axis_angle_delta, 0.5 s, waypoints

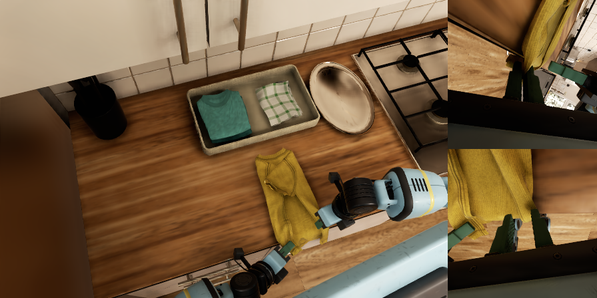R 463 -83 949, -3 17 -99, 12 -98 -17, 26. L 431 35 922, 38 -79 -49, 22 -44 87, 5. Base. Camera 330 266 1944, 40 -13 -91, -29 -96 1

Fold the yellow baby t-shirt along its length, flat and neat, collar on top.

right position: -0.1 0.4 -1.5; rotation: -0.43 0.01 0.90 0.1
left position: 0.0 0.0 0.0; gripper: 0.2
base: 0.0 0.0 0.0
